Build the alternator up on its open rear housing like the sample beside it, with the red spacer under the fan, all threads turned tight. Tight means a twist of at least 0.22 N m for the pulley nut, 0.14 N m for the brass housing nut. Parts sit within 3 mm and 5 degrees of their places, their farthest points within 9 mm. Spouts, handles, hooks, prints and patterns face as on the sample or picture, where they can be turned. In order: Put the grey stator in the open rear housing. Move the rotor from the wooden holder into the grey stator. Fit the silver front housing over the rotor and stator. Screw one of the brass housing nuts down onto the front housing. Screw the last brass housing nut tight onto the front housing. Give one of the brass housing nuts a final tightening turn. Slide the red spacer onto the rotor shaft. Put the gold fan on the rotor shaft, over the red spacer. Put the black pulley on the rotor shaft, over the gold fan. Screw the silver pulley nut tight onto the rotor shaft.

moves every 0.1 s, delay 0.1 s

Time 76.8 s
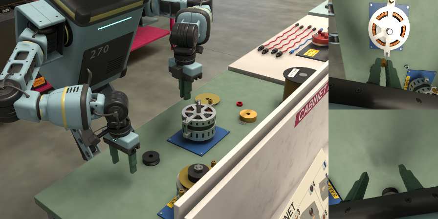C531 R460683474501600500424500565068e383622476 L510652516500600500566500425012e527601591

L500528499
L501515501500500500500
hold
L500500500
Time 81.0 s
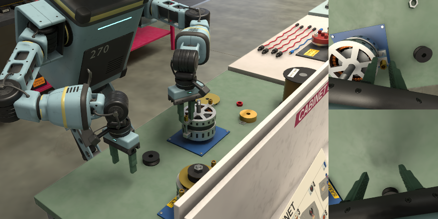C531 R461683474501600500424500565068e383622476 L510668514500600499420499439026e527609591

L500500500501446500500
L500500500501446500500e499497499
L500501500500447500500
L500500500500447500500
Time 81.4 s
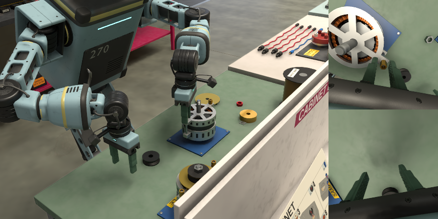C531 R461683474501600500424500565068e383622476 L510668514500600499489499401026e527608590

L500500500500446500500
L500500499500446500500
L500500500500447500500
L500500500501447500500
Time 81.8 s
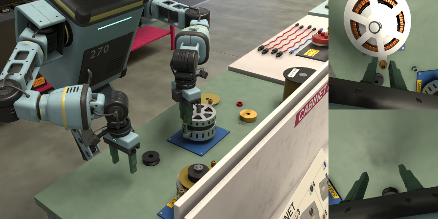C531 R461683474501600500424500565068e383622476 L510668514500600499564499423026e527608590

L500500500501446500500
L499501500500446500500
L500500500500446500500
L500500500500447500500
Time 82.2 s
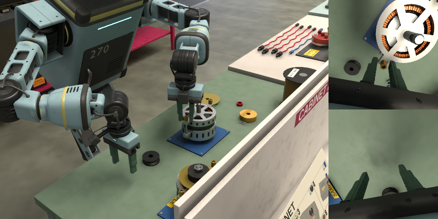C531 R461683474501600500424500565068e383622476 L510668514500600499600500493026e526609590

L500500500500447500500
L500500500500446500500
L500500500501446500500e499497500
L500501500501447500500
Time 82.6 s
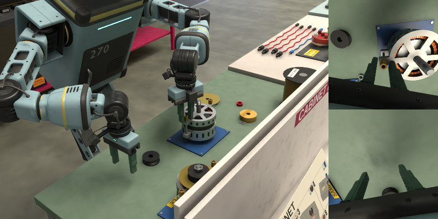C531 R461683474501600500424500565068e383622476 L510668514500600499574500567026e526609590

L500500500500447500500
L500500500500446500500
L500500500500446500500
L500500500500447500500
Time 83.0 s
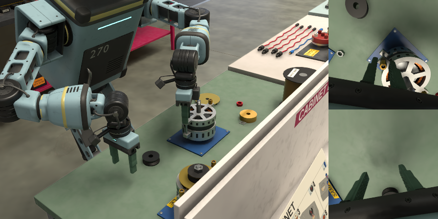C531 R461683474501600500424500565068e383622476 L510668514500600499503501600026e526609590

L500500500500451500500
L500500500501469500500
L500500500501489501500
L500500500500498500500
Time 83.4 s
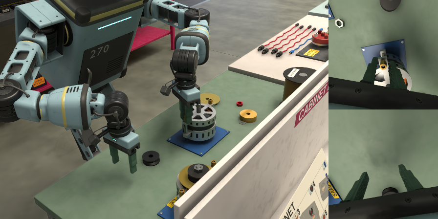C531 R461683474501600500424500565068e383622476 L510668514500600499457501590026e526609590

hold
hold
L500500500500500500474
hold
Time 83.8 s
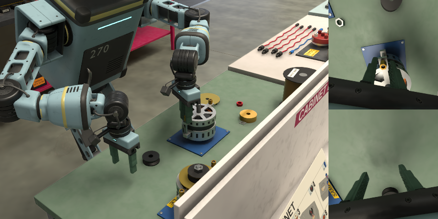C531 R461683474501600500424500565068e383622476 L510668514500600499456501590023e526609590

hold
hold
L500500500500504500500
L500500500500523500500
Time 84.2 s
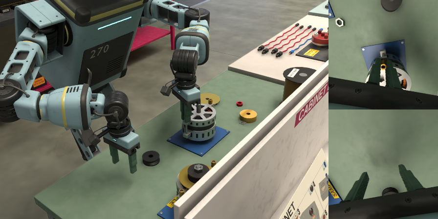C531 R461683474501600500424500565068e383622476 L510668514500600499458501591012e526609590

L500500500500543500500
L500500500500552500500
L500500500500553500500
L500500500499553500500
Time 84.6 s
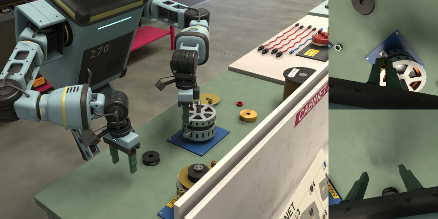C531 R461683474501600500424500565068e383622476 L510668514501600499528501596012e526609590

L500500500499553500500
L500500500500554500500
L500500500500554500500
L500500500499554500500
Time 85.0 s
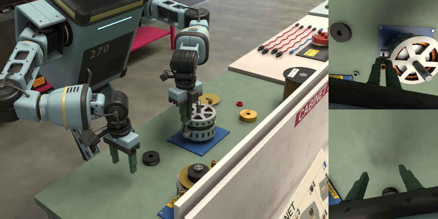C531 R461683474501600500424500565068e383622476 L510668514501600499589500547012e526608590

L500500500499553501500
L500500500500553501500
L500500500499554500500
L500500500499554501500
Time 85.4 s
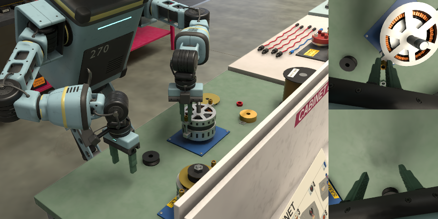C531 R461683474501600500424500565068e383622476 L511668514501600499595499468012e526608590

L500500500500553501500
L499500500499554500500
L499500500499554500500
L499499500500553501500
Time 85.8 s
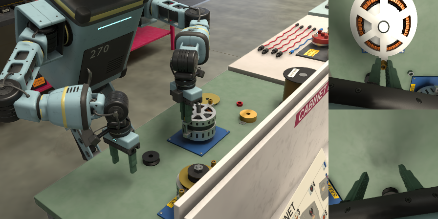C531 R461683474501600500424500565068e383622476 L511668514501600499533499406012e526608590

L499499500500553501500
L499499500499554501500
L499499500500554501500
L499499500500554501500
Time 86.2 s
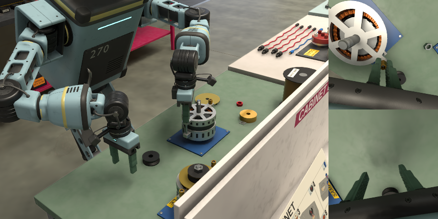C531 R461683474501600500424500565068e383622476 L511668514500600499464499407012e526608590

L499499500499553501500
L499499500500553500500
L499499500500554500500
L499499500499554501500
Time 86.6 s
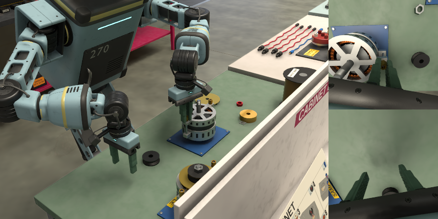C531 R461683474501600500424500565068e383622476 L511668514500600499408500461012e526608590

L499499501500550501500
L500499501500531500500
L500499500500511501500
L500499500500502501500
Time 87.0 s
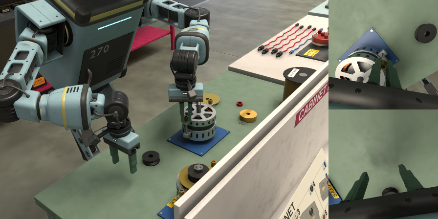C531 R461683474501600500424500565068e383622476 L511668514500600499400500508012e526608590

hold
L500499501500499500514
hold
hold
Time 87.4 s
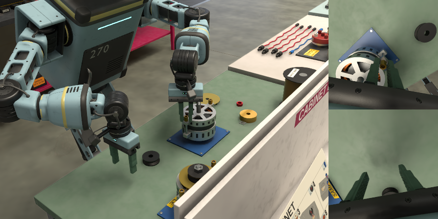C531 R461683474501600500424500565068e383622476 L511668514501600499400501508026e526608590

hold
L500501500500497501500
L500500500500478501500
L500500500500458500500
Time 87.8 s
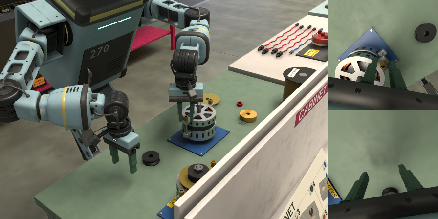C531 R461683474501600500424500565068e383622476 L510668514500600499400499494026e526608590

L500500500500448500500
L500500500500446500500
L500500500501447500500
L500500500501447500500
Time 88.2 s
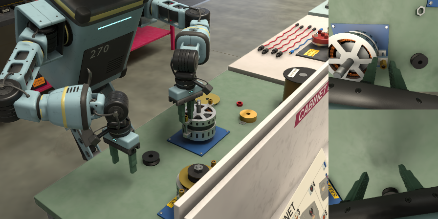C531 R461683474501600500424500565068e383622476 L511668514500600499434499425026e526609591

L499500500500446500500
L500500500500446500500
L500500500500447500500
L500500500500447500500
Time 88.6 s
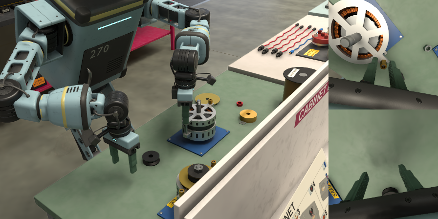C531 R461683474501600500424500565068e383622476 L510668514500600498518498402026e527609591

L500500500501446500500e499497499
L501500500501446500500
L500500500500447500500
L500500500500447500500
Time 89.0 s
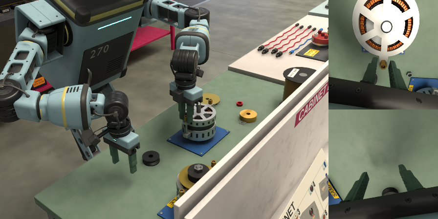C531 R461683474501600500424500565068e383622476 L510668514500600499584499445026e526608590

L500500500500447500500
L500500500500446500500
L500500500500446500500
L500500500500447500500
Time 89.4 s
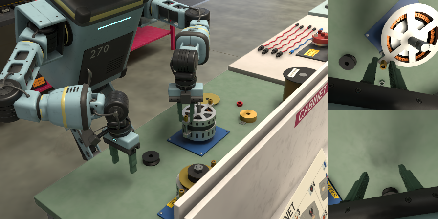C531 R461683474501600500424500565068e383622476 L511668514500600499597500523026e526609590

L500500500500447500500
L500500500501446500500
L500500500501446500500
L500500500500447500500
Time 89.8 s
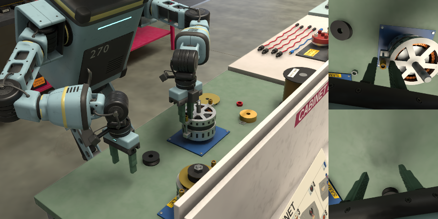C531 R461683474501600500424500565068e383622476 L510668514500600499559500580026e526609590

L500500500500447500500
L500500500500446500500e500497500
L500500500501446500500
L500500500501451500500
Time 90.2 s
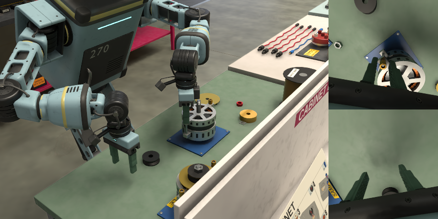C531 R461683474501600500424500565068e383621476 L511668514500600499483501599026e526608590

L499500500500469500500
hold
hold
hold
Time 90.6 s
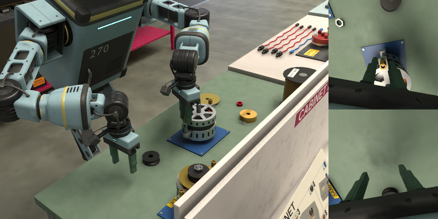C531 R461683474501600500424500565068e383621476 L510668514500600499457501590026e526608590

L500500500500500500474
hold
hold
hold
L500500500500512500500
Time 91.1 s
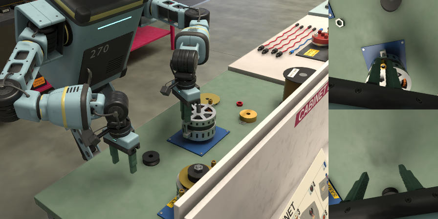C531 R461683474501600500424500565068e383621476 L510668514500600499457501590012e526608590

L500500500500533500500
L500500500500548500500
L500500500500553500500
L500500500500554500500
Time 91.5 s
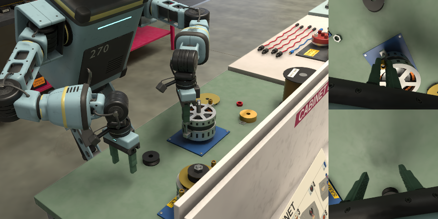C531 R461683474501600500424500565068e383621476 L510668514500600499508501600012e526608590

L500500500500554500500
L500500500499553500500
L500500500499553500500
L500500500500554500500
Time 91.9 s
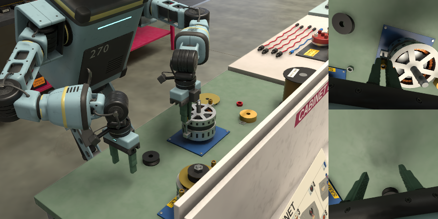C531 R461683474501600500424500565068e383621476 L510668514501600499577500563012e526608590

L500500500500554500500
L500500500499553500500
L500500500499554501500
L500500500500554501500
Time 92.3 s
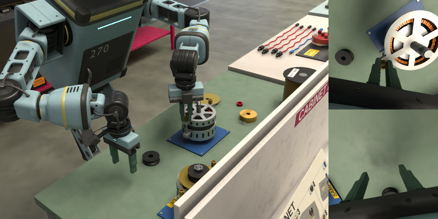C531 R461683474501600500424500565068e383621476 L511668514501600499599499488012e526608590

L500500500499553500500
L499500500499553501500
L499500500500554501500
L499500500500554501500
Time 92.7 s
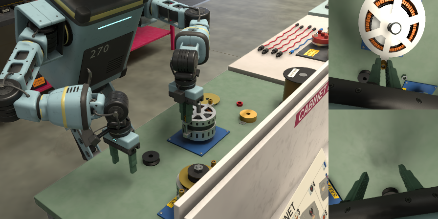C531 R461683474501600500424500565068e383621476 L511668514501600499560499420012e526608590

L499500500500554501500
L499500500500553501500
L499500500500553501500
L499500500499554501500
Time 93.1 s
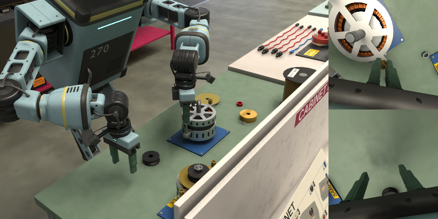C531 R461683474501600500424500565068e383621476 L511668514501600499484499401012e526608590

L499500500499554501500
L499500500500553501500
L499500500500554501500
L499500500500554501500
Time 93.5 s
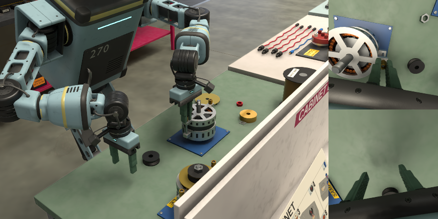C531 R461683474501600500424500565068e383621476 L511668514500600499418500443012e526608590

L499500501500553501500
L499499501500541501500
L499499501500520501500
hold
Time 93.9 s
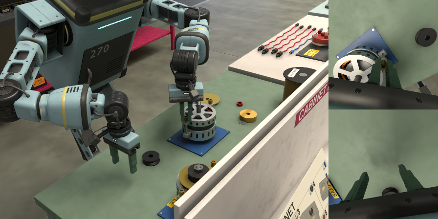C531 R461684474501600500424500565068e383621476 L511668514500600499400501507012e526608590

L500499501500501501500
hold
hold
L500499501500499501514
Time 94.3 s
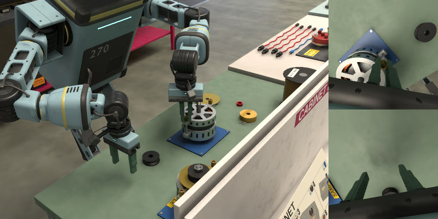C531 R461683474501600500424500565068e383621476 L511668514500600499400501509012e526608590

hold
L500500500
hold
L500500500500488500500
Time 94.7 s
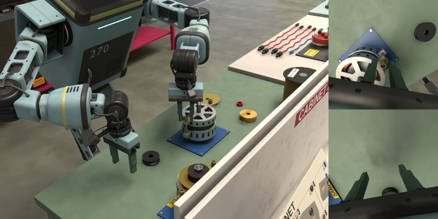C531 R461683474501600500424500565068e383621476 L510668514500600499400500508026e526608590

L500500500500466500500
L500500500500451500500
L500500500500447500500
L500500500500447500500
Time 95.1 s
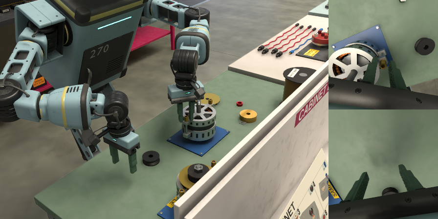C531 R461683474501600500424500565068e383621476 L510668514500600499415499448026e526608591

L500500500501447500500
L500500500501446500500
L500500500500446500500
L500500500500447500500
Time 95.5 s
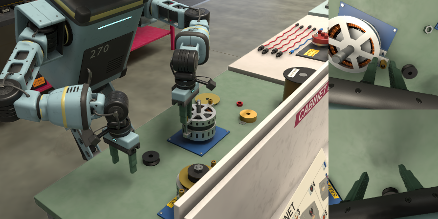C531 R461683474501600500424500565068e383621476 L510668514500600499469499405026e526609590

L500500500500447500500
L500500500500446500500
L500500500500446500500e501497500
L501500500501446500500
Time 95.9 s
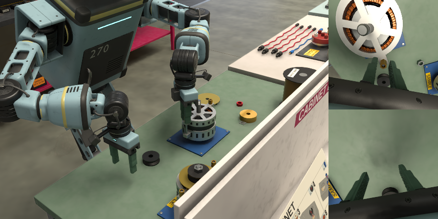C531 R461683474501600500424500565068e383622476 L510668514500600498547499412026e526608590

L500500500500447500500
L500500500500447500500
L500500500500446501500
L500500500500446500500
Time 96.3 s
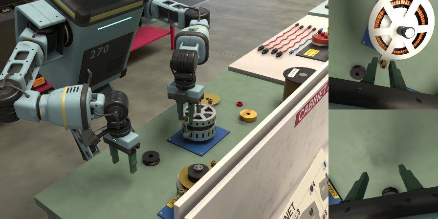C531 R461683474501600500424500565068e383622476 L511668514500600499596499473026e526608590

L500500500501447500500
L500500500501447500500
L500500500500447500500
L500500500500446500500
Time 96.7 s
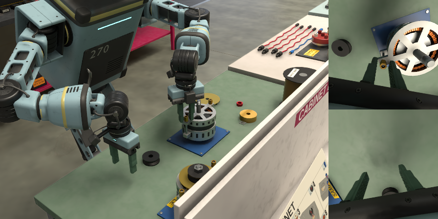C531 R461683474501600500424500565068e383622476 L510668514500600499581500559026e526609590

L500500500500446500500
L500500500501446500500
L500500500501447500500
L500500500500447500500
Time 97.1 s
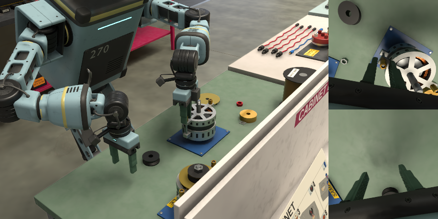C531 R461683474501600500424500565068e383622476 L511668514500600499523501597026e526609590

L500500500500446500500
L500500501500458500500e501497501
L500500500500480500500
hold
